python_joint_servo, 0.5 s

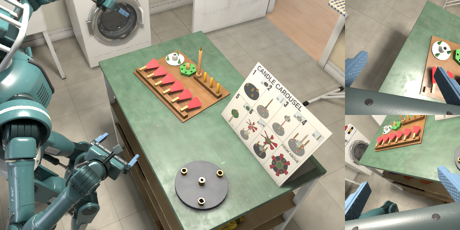R joints -29 53 67 127 -63 84 -11, 318 -363 314, 57 65 -50, 58 -75 -31, 110. L joints 87 72 -71 105 -118 80 52, 543 418 293, 61 21 -77, 34 -94 1, 110. Torso joints 438. Base. Camera 249 -961 1180, 24 59 -77, 92 -39 0
right.servo_j([-0.504, 0.921, 1.162, 2.208, -1.106, 1.466, -0.197])
right.gripper.move(0.110)
left.servo_j([1.512, 1.250, -1.246, 1.835, -2.067, 1.399, 0.914])
left.gripper.move(0.110)
torso.move(0.438)
base.move(0.000, 0.000, 0.000)

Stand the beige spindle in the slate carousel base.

right.servo_j([-0.504, 0.921, 1.160, 2.203, -1.105, 1.466, -0.202])
left.servo_j([1.514, 1.245, -1.247, 1.835, -2.069, 1.403, 0.916])
base.move(0.026, -0.064, -0.026)
